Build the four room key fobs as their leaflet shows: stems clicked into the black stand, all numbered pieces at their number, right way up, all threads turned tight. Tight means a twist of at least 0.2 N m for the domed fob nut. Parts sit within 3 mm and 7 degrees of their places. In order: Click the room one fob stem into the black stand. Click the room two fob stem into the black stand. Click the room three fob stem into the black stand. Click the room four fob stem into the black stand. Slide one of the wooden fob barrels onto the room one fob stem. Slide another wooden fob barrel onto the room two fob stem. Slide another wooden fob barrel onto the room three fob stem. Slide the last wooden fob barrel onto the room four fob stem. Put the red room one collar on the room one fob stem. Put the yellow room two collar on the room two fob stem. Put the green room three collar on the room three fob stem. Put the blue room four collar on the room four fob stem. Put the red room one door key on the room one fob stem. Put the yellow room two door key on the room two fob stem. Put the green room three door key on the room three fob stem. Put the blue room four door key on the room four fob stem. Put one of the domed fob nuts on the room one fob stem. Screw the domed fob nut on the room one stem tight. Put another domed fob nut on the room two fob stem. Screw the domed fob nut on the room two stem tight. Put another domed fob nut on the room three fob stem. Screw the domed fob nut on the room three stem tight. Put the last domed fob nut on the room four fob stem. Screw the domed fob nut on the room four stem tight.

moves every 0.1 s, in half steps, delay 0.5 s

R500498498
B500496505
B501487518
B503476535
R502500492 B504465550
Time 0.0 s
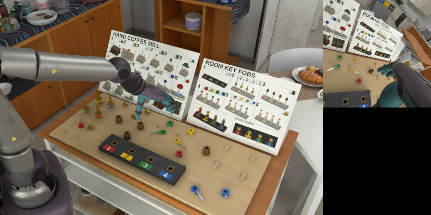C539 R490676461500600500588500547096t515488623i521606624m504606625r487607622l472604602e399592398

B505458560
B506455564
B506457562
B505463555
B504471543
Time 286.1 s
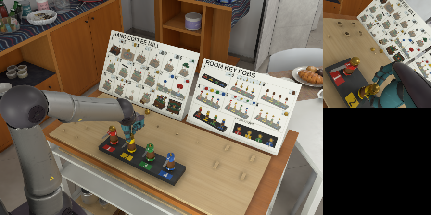C539 R467713472500600499505501600029t514525624i524569625m507569625r490540566l479539560e424613388

R500500496498352502500
R500500496498352500500
R500500496498352500500
R502500496498352500500e525544571
R502500498498354500500
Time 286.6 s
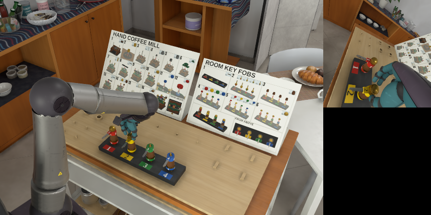C539 R467713472501600501424500565029t514525624i524569625m507569625r490540566l479539560e438619405

R500498498498376500500
R500498498498404500500
R500498498498424498500e508508510
R502500498498434498500e534510494
R502500498498442498500e561514481
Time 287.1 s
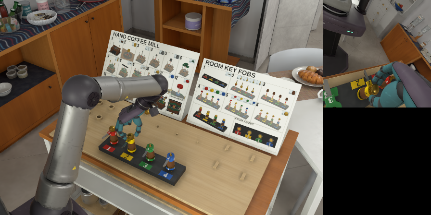C539 R467713472500600501408500462029t514525624i524569625m507569625r490540566l479539560e447628420

R502498498500460498500e553512480
hold
hold
hold
R500498498500500500500
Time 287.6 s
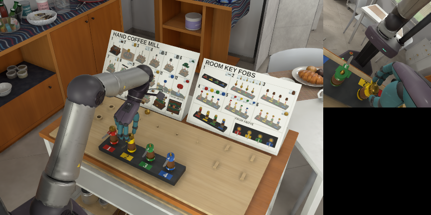C539 R467713472499600500452500412029t514525624i524569625m507569625r490540566l479539560e451630421

hold
Rt501505500i500496500m500495500
R500500496
R500500496500502500500i500495500m500495500
Ri500498500m500499500
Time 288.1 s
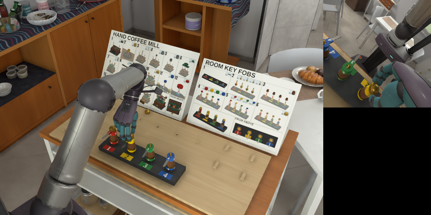C539 R467713472500600500464500407029t514525624i524569625m507569625r490540566l479539560e455631420

R500498498500510500500t501511497i499496499m499495498r500500499l500500499
R500498498500522500500t502520493i498492497m499491496r500500497l501500497
R500500496500550500500t502523492i498491497m499490496
R500498496500586500500i499490497m500489496r500500497
R498498494500618500500t502523492i499489497m500489496r500500497l501500497
R498498496500634500500t503526490i498488496m500488495
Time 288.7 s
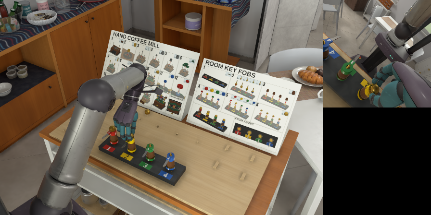C539 R467713472500600500462500407021t515529624i524564625m506564625r490540566l479539560e455631420

R498498496502640500500t504527489m499487494r500500497
R498498498502642500500t504527490r500500497l500500498
R498498498502642500500t504525491i498490497m500488495l500500498
R498498498502642502500t504523492m500489496r500501498l500501498
R500498498502642500500t503522492i499491497m500490496
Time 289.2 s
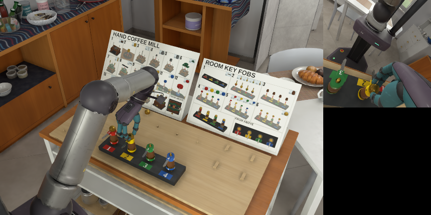C539 R467713472501600500415500448017t514530624i524562625m506563625r490540561l479539555e457629415

R500500498502642500500t503520493i499492497m500491496r499501499l500501499
R500500498500642500500t502519494i499493498m500492497r499501499l500501499
R500500498500642500500t502518494m500493497
R500498498502628500500m500492497r500501499l500501499
R500498498502606498500r500501499
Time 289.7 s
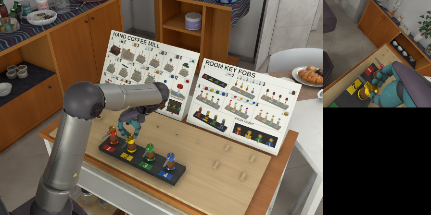C539 R467713472500600499412500548017t515530624i523562625m505563625r491541558l479540553e448620400

R500500498502586498500l500501499
R500500498500574498500t502516495m500492497r500501499
R500500498500568498500t502513496i499494498m500494497
R500500498500560498500
R500500498500554500500t501515496i499493498m500492497
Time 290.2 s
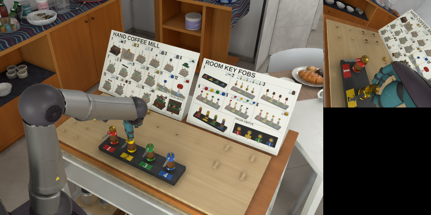C539 R467713472499600499492501600018t515531624i523563625m506563625r490542556l478541551e428613387

R500500498500550500500
R500500498500550500500t502517495i499491498m500491497
R500500498500550500500t503521493i498490497m499489496
R502500498500556500500t503523491i498489496m499488495
R502500498500562500500t503522492
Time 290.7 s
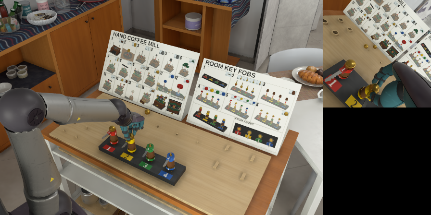C539 R467713472500600499540501592018t515531624i524563625m506564625r490543556l478542551e422613382

R502498498500566498500t503521493i498490497m500489496
R504498498500570498500
R504500498500586498500t503520493
R504500498500610498500t502514496i499493498m500492497
R502500498500630498500t502513496i499494498m500493498
